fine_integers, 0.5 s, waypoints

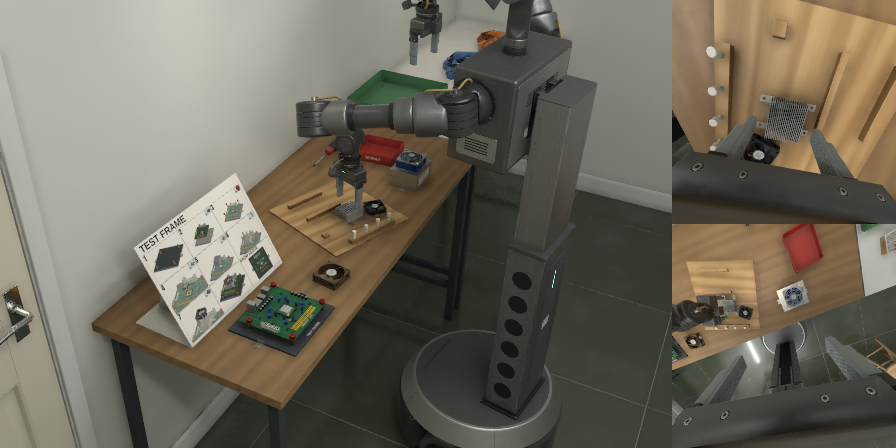R 377 -92 489, 0 0 -100, 0 -100 0, 110. L 453 180 82, 0 0 -100, 97 -24 0, 75. Base. Camera -740 1876 1400, 49 -67 -56, -80 -59 1
37665,-9161,48907,31414,-9,-15,11000,45330,18029,8212,-24670,-19401,-2,7511,0,0,0

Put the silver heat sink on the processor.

37617,-9035,48930,31409,-10,-13,11000,45538,17434,3750,-24500,-19566,-11,7511,2,0,-3
